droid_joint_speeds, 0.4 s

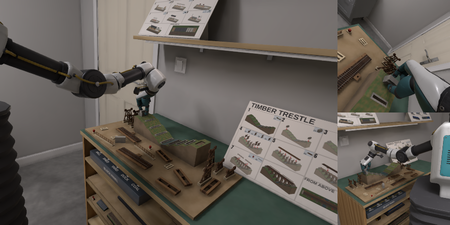R joints 56 19 45 46 -82 -82, 651 -331 117, 21 -8 -97, 42 91 2, 6, tips 16 32 124, 17 61 125, 6 45 63, -10 43 56, -22 42 51. Torso joints 410. Base. Camera -244 -770 462, 90 30 -32, 35 -93 9

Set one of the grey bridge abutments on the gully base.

[-0.02, 0.00, 0.08, 0.00, -0.04, 0.04, 1.00, 0.000, 0.000, 0.000, 0.000, 0.000, 0.000, 0.000, 0.000, 0.000, 0.000, 0.000, 0.000, 0.000, 0.000, 0.000, 0.000, 0.000, 0.000, 0.000]
